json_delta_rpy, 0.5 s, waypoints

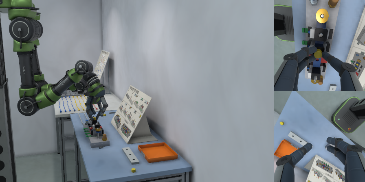R 398 -360 1041, 0 0 -100, -70 71 0, 35, tips 0 -26 146, 12 26 146, -12 26 147. L 434 -29 918, 0 -1 -100, 100 2 0, 12, tips 0 14 146, 12 -15 147, -12 -15 147. Base. Camera 174 -1782 1453, 29 94 -21, 96 -29 0

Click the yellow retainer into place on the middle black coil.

{"right": {"position": {"x": 5.5, "y": -7.7, "z": -5.2}, "rotation": {"roll": -0.1, "pitch": 0.1, "yaw": 0.0}, "grip": 0.24, "thumb": {"thumb_x": 0.0, "thumb_y": 5.0, "thumb_z": -1.0}, "index": {"index_x": 0.0, "index_y": -3.0, "index_z": -0.5}, "middle": {"middle_x": 0.0, "middle_y": -4.0, "middle_z": -0.5}}, "left": {"position": {"x": 0.0, "y": 0.2, "z": 2.4}, "rotation": {"roll": 0.3, "pitch": 0.2, "yaw": 0.0}, "grip": 0.00, "thumb": {"thumb_x": 0.0, "thumb_y": -3.3, "thumb_z": -2.0}, "index": {"index_x": 0.0, "index_y": 3.2, "index_z": -0.2}, "middle": {"middle_x": 0.0, "middle_y": 2.3, "middle_z": -1.5}}, "base": {"forward": 0.0, "left": 0.3, "turn_left": 0.0}}
